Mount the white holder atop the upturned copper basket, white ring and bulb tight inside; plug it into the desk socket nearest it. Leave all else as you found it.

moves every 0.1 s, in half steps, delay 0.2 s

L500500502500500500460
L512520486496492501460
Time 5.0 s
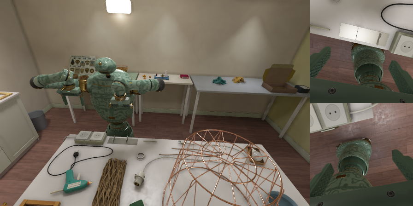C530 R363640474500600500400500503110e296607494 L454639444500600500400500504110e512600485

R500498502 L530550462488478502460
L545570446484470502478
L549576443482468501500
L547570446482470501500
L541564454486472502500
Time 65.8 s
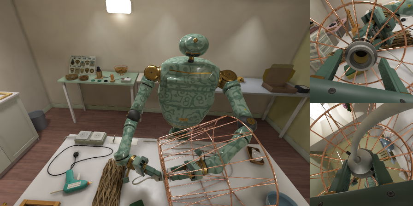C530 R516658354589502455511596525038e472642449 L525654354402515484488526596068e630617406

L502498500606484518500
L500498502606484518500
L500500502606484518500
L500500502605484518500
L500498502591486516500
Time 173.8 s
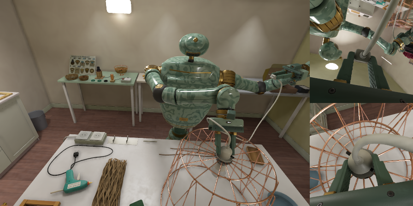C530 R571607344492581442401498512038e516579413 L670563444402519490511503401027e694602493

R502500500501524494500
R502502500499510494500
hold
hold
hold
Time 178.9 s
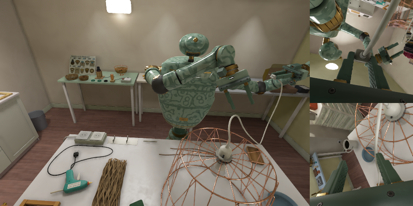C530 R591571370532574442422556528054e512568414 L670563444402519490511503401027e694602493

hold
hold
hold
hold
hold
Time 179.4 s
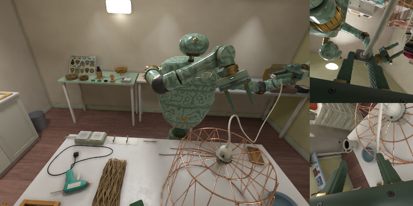C530 R591571370532574442422556528054e512568414 L670563444402519490511503401027e694602493

hold
hold
hold
hold
hold
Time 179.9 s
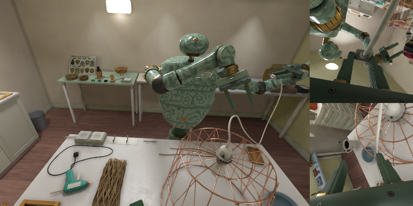C530 R591571370532574442422556528054e512568414 L670563444402519490511503401027e694602493

hold
hold
hold
hold
hold
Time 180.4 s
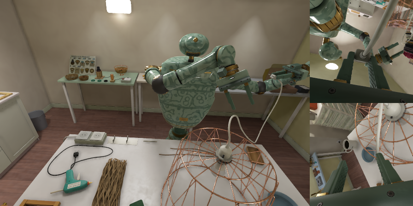C530 R591571370532574442422556528054e512568414 L670563444402519490511503401027e694602493

hold
hold
hold
B500499499
B499494496
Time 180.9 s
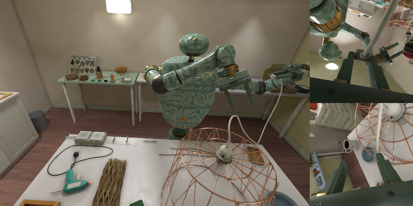C530 R591571370532574442422556528054e512568414 L670563444402519490511503401027e694602493

B497487492
B495481488
B494475483
B492468479
B491463476
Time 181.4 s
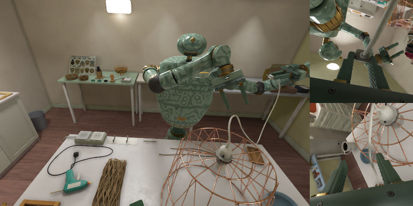C530 R581571372530575441423556530054e502568419 L662563443402519493508503400027e687602491

B490459474
B488455471
B487451468
B486448465
B486446464
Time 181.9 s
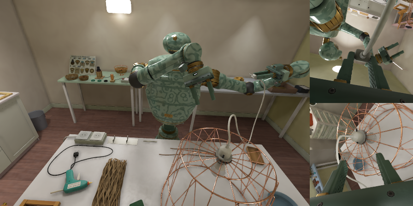C530 R544571380523575438426556539054e472568435 L633563442402519504497503400027e664602487

B486445464
B486444464
B485444463
B485445463
B486447465
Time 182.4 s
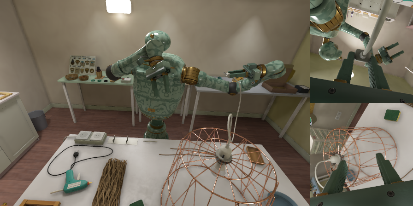C530 R504571395516575435432556548054e436568460 L600563445403519516485503401027e633602486

B487450467
B488453470
B490457472
B491462475
B492466478
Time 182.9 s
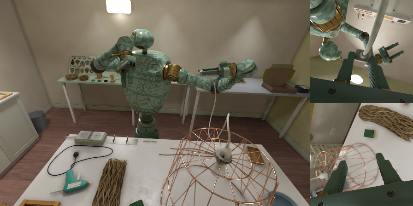C530 R465571415507574434439556556054e408568487 L567563452406519528472503404027e606602488

B493471481
B494478485
B496484490
B498491494
hold
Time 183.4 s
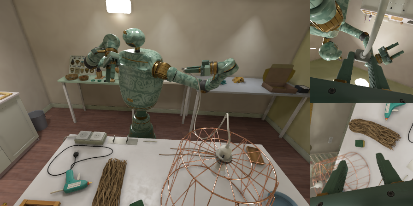C530 R444571429502574433443556560054e394568502 L548562459408519535465503406027e592602490

hold
hold
hold
hold
hold
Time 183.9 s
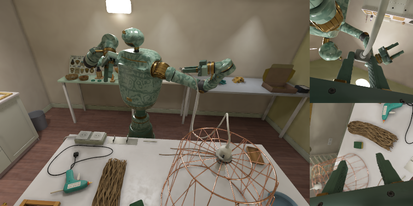C530 R443571429502575433443556561054e393568503 L547563458408519535465503407027e591602491

hold
hold
hold
hold
hold
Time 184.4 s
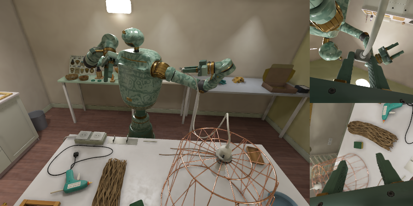C530 R443571429502574433443556561054e393568503 L547563458408519535465503407027e591602491

hold
R483500522 L497500504496500514500
R463498545 L493502507490498529500
R453498554 L491498509489498535500
R451500553 L491496509491500535500
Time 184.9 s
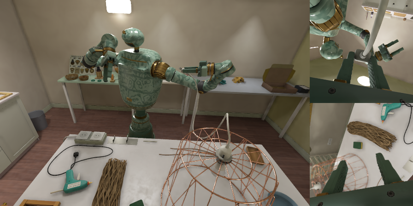C530 R440571433502574433443556560054e388569505 L547563459407511534465496406027e591606492

R454500552 L491496505493500535500
R456500550e449502529 L491494503493500535500
R456500550e449504531 L491490503494502538500
R454500550e452500535 L490490500495504536500
R454502552506500501500e452494539 L488490498493506535500
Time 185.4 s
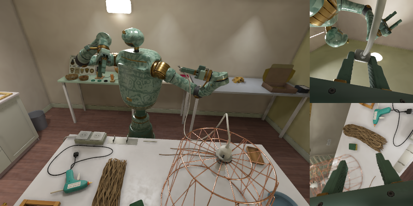C530 R428571447502574433443556560054e373569514 L544562460408481535469478407027e586617496

R454506550510500500500e453494541 L488488496493506535500
R454510548510500500500e457494542 L485486494493506535500
R452516549510500500500e459502540 L481486493493508535500
R452518547510502500500e461508541 L475484492491510533500
R452518547510502500500 L467482489489510533500
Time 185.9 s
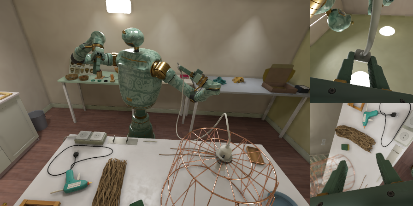C530 R415573460503578438444553564054e360569525 L540558458422454542474463411027e581626493

R453522545510500500500 L457478487485512530500
R453522543510500500500 L445474490480512527500
R453522543510500500500e466516548 L429472491474510522500e481482426
R453522543508500499500e471520546 L418470496473510518500e484466421
R453524543508500499500e470520550 L409468502470508512500e484452417
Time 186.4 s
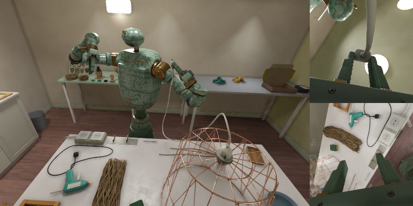C530 R402579473503583444444548568054e350572538 L527552455442444559477442422027e574626478

R453524541508500499500e474518553 L404468508469502507500e486440421
R453522543508500499500e476520553 L403472512467500503500
R453522541508500499500 L403476516466498499500
R456522540508500501500 L405482516466496495500
R458520540506500501500 L408488516467494493500e462442442
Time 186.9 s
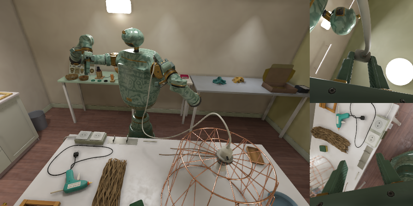C530 R390585485504587450445543571054e343578553 L500544458448461576478420444027e570609457

R458520540506500499500 L408494516467492491500e440468440
R455522542508500499500 L407498516467492489500
R453524541 L405504514468490487500
R455524542506500499500e496520556 L407510514466490487500
R455522544508502499500e498516554 L411516511468490485500
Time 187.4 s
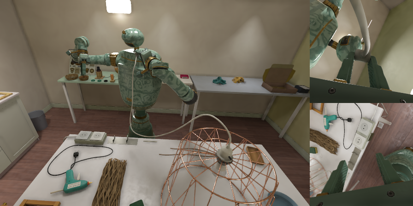C530 R377592496504589455445539573054e340583569 L474543463442491581473408470027e554598441

R455522544508502501500 L412522507468488483500
R455522544506500501500 L414530505468488481500
R455522544506500499500 L417534504471488479500
R455522544506500499500 L419540500473488478500
R455522544506500499500 L424544497473488478500
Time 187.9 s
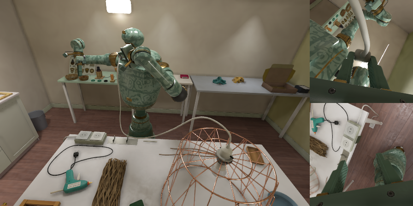C530 R365598508505592461445535576054e340586586 L450549466437524574459409495027e536588433

R455522544506500499500 L429550491473486478500
R457520544506500501500 L433554490473486476500
R457520544506500501500 L437558488476486474500
R457522546508502501500 L437562486476486474500
R457522546508502499500 L442566485478484474500
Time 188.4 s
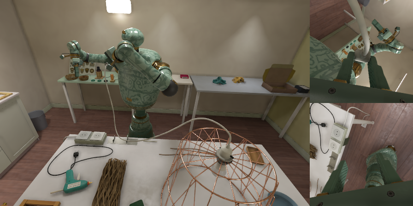C530 R353604520505594467445531578054e344585603 L431564464439554557440421511027e522578431

R457520544506500499500 L448570486478484474500
R457520544506500501500 L452572485478484474500
R457520544506500501500 L454576483478484472500
R471514530 L458580484480484473500
R490504513502500500500 L462584484480484473500
